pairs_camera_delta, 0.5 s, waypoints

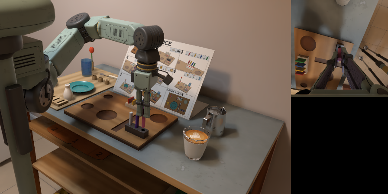R -4 46 899, -5 90 43, -36 39 -85, 8. Base. Camera 546, 6 -90 -43

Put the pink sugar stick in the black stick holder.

position x=+0 y=+11 z=+6 rotation rx=+0.4 ry=+0.1 rz=-0.2 grip=-2 | base forward=+0 left=+0 turn_left=+0.0
